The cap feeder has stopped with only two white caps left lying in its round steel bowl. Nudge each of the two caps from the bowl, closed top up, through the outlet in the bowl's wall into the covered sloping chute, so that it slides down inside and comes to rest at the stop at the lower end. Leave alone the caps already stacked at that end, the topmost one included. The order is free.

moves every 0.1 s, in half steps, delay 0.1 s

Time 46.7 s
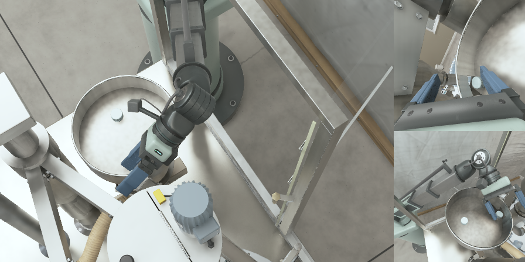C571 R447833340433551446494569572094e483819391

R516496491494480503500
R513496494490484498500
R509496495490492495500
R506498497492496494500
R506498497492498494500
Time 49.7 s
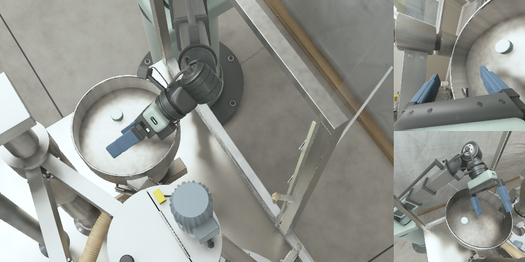C571 R443827360420547464518577561094e486816400

R477492561498534504500
R476496560498534504500
R474498558501534504500
R476498551501530504500
R478500541500526503500
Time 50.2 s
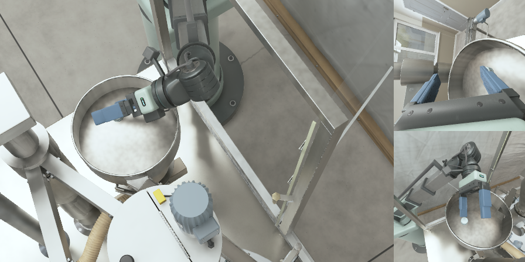C571 R436826377411544491533579552094e486817401

R483500529501520501500
R486500520501514501500
R491500514501508501500
R495500507501504501500
hold
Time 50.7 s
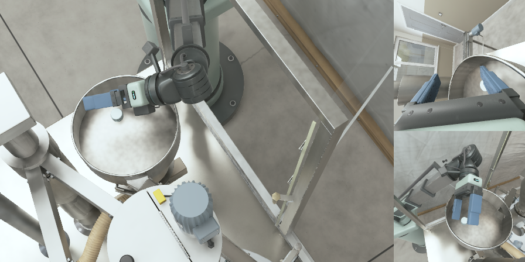C571 R432826383410542503539579547094e483818400

hold
R500500500
hold
R500502500
R500512500
R499522499
R500524497
R501520499
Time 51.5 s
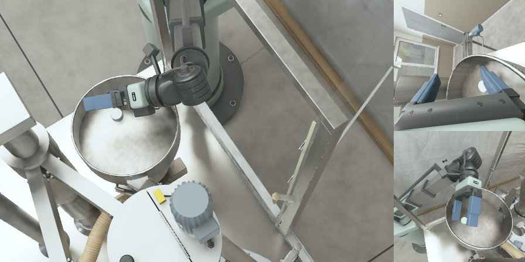C571 R432829383409542504539579547094e482820400

R500514500
R499510499
R500504494
R501502489500498500500
R501500480500490500500
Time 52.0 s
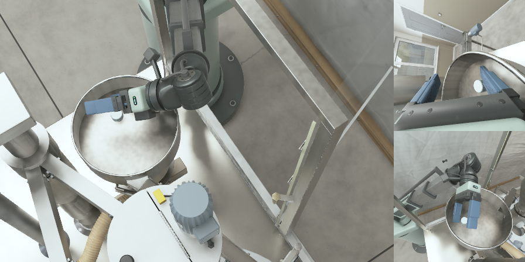C571 R432832382409542504539579547094e482823400

R501500475500478500500
R504500469500472500500
R506500465500472500500
R508500461500472500500
R511500458501472499500
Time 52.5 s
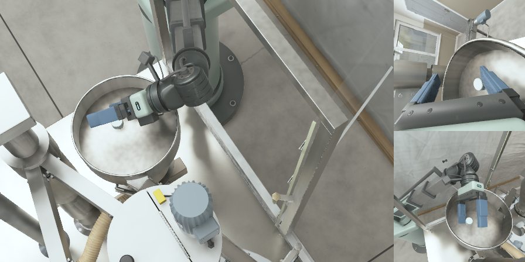C571 R433832375410542487529579554094e483823402

R512500454501476499500
R512500454502480496500
R512502454503486495500
R514502455503492495500
R515502457505496493500
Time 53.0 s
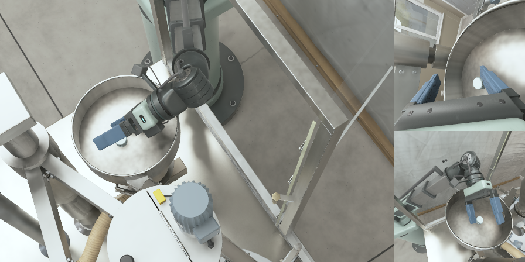C571 R436832363416545470520577560094e483822400

R514502458505498493500
R512502457506498492500
R512502457506496492500
R514502458509488495500
R515504460511480498500
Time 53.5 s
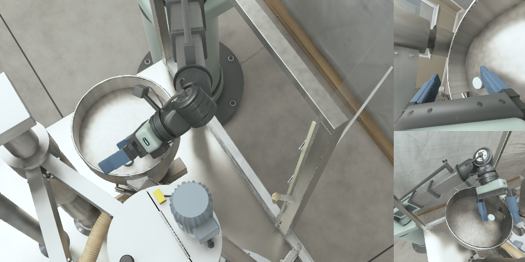C571 R440833351420552470523573565094e484818388

R517504466511476501500
R517502474508474503500
R517500480504474502500
R512500486501478501500
R506500492
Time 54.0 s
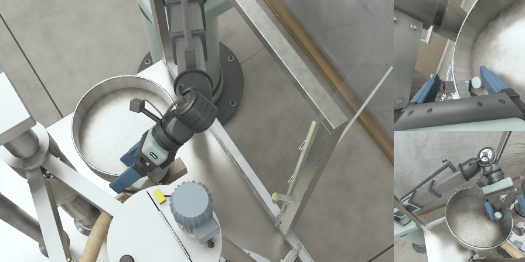C571 R444834342428555458507567574094e484817386

R503500497500496500500
hold
hold
R504498496499492501500
R512496492497484503500
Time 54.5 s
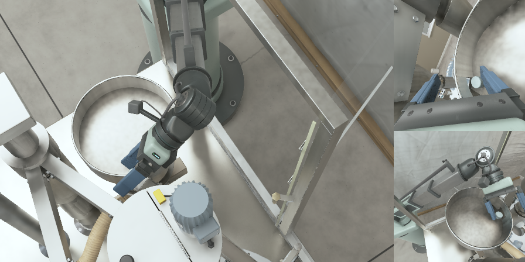C571 R445834341430554454503567575094e484817387

R515496489491482502500
R516496488487480501500
R513494491487482498500
R510494493489488497500
R509498495490490498500
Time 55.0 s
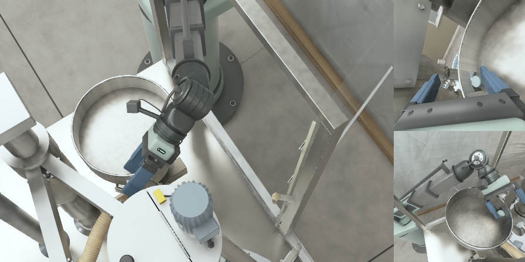C571 R449832338438549439490572568094e483819393

R509500498493492498500
R506498497496494498500
R504498499496496498500
R504500499496496498500
R504500499
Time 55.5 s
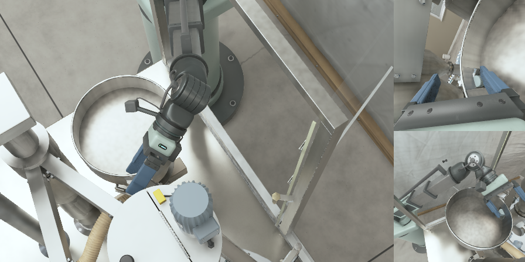C571 R451832338444546432487577563094e482820397

R503500497499496499500
R506498497499496499500
R504498499497496497500
R504500499
R501500499497498500500
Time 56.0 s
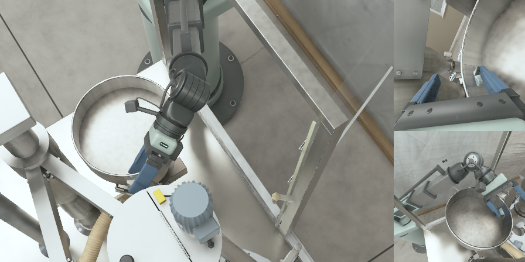C571 R452831337447546429486578561094e481820398

hold
hold
hold
hold
hold
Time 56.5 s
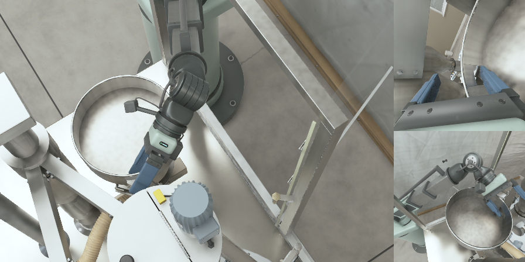C571 R452831337448545428486579560094e481821398

hold
hold
R511470525504510504500
R523440549508522509500
R538426554500522503500
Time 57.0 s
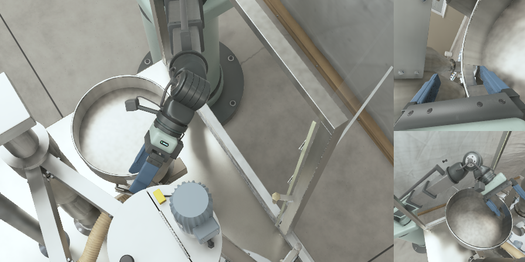C571 R453829339445545430487578561094e483819399

R548428548490518492500
R556438547484514482500
R557458543480510475500
R559478544479508471500
R556498541483506469500
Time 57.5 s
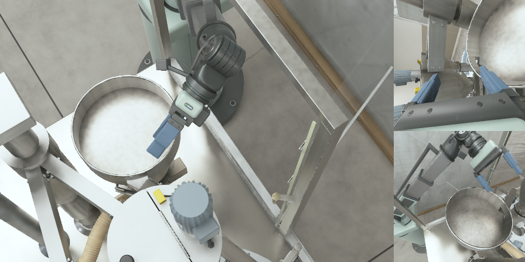C571 R465813351438545436502583556094e498803407

R556514538486502470500
R559528536486502467500
R563540535486502467500
R566548532489500467500
R566556529491500465500
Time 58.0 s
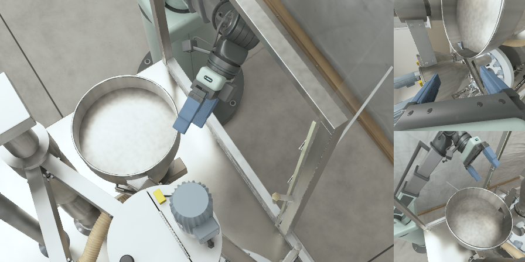C571 R483817363451552430532585541094e506805420

R567560526492502467500
R561554523493502468500
R547544520496500474500
R530530513498500483500
R517518507499500490500
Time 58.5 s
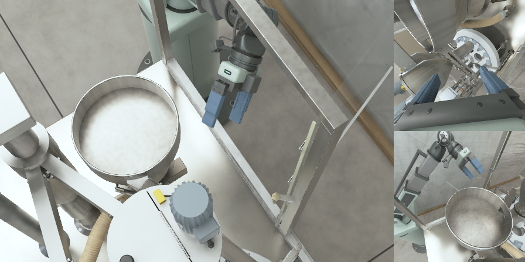C571 R500831370467559426556575535094e512815429

R507506502499500496500
hold
R500500500
hold
hold
